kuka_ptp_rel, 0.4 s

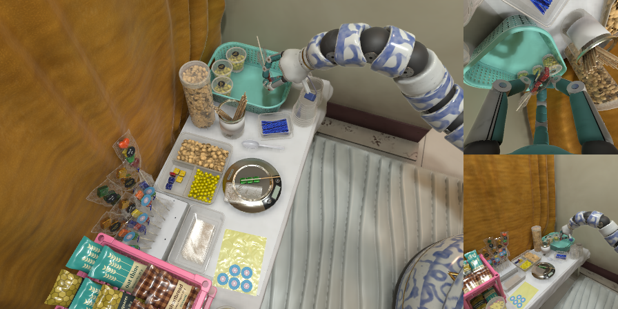R joints -23 14 19 23 35 -32 -24, 928 -51 423, 60 18 -78, 50 68 54, 11, tips 0 -17 147, 9 7 144, -9 7 144. Torso joints 15. Camera 570 471 1185, 32 -32 -89, -74 -67 -3

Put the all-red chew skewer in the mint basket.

PTP_REL {A1 -7.27, A2 3.93, A3 0.46, A4 -6.19, A5 -8.73, A6 -1.50, A7 -11.95}
GRIP(0.0)
